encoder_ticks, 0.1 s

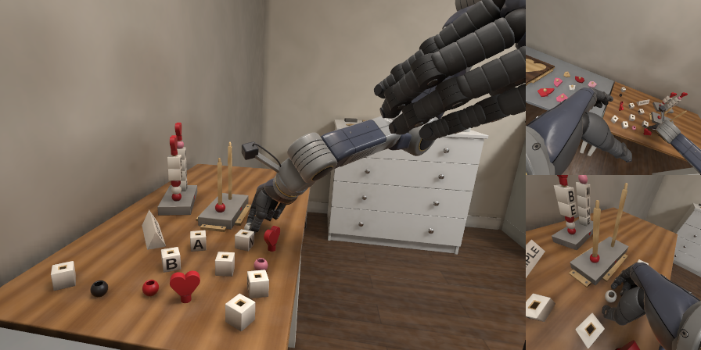R joints 10 25 -40 61 -27 -84 134, 550 -238 15, 41 -4 -91, -10 -100 0, 23, tips 15 21 124, 15 73 126, 7 44 74, -10 40 66, -22 39 60. L joints 27 15 -2 120 52 -96 30, 445 161 320, 8 -80 -59, -99 -15 6, 96, tips 15 12 123, 21 -106 124, 4 -106 125, -13 -107 122, -28 -104 102. Torso joints 665. Base. Camera 644 400 321, -17 -94 -28, -98 17 2
2164,2335,1598,2737,1735,1094,3571,23,15,21,124,15,73,126,7,44,74,-10,40,66,-22,39,60,2359,2220,2020,3418,2640,960,2385,96,15,12,123,21,-106,124,4,-106,125,-13,-107,122,-28,-104,102,665,0,0,2048

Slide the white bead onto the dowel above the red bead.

2165,2335,1598,2737,1735,1094,3571,16,15,25,124,15,68,126,7,44,74,-10,40,66,-21,39,60,2359,2220,2020,3418,2640,960,2385,96,15,12,123,21,-106,124,4,-106,125,-13,-107,122,-28,-104,102,665,0,0,2048
